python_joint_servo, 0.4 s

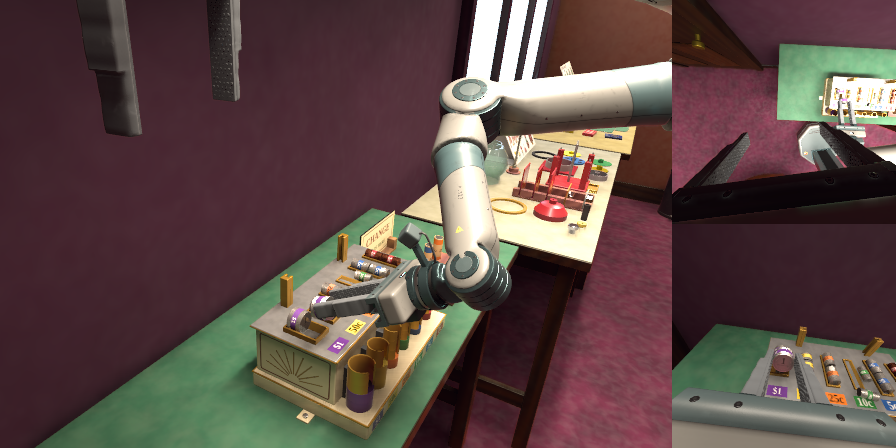R joints 83 -4 -118 99 27 -100 -53, 653 72 204, 85 -17 -49, -20 -98 0, 38. L joints 121 38 -101 63 -72 108 -155, 686 376 585, 0 0 -100, 0 -100 0, 128. Torso joints 872. Base. Camera 431 725 673, 29 -86 -43, -94 -33 4
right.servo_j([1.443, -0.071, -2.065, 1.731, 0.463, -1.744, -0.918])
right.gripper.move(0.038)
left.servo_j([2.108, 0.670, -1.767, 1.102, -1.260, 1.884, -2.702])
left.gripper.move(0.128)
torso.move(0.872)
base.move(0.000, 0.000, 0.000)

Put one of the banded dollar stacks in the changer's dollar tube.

right.servo_j([1.486, 0.023, -1.856, 1.753, 0.793, -1.599, -1.104])
right.gripper.move(0.028)
left.servo_j([2.108, 0.670, -1.767, 1.103, -1.260, 1.884, -2.701])
